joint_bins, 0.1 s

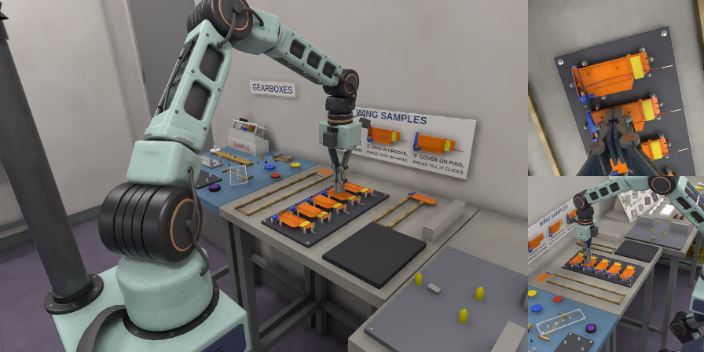R joints -30 40 -31 86 23 60 -7, 577 86 32, 1 0 -100, 0 -100 0, 0. Torso joints 210. Base. Camera -116 -423 423, 59 71 -38, 75 -66 -7

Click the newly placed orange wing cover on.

128 128 128 128 128 128 128 0 128 128 128 128
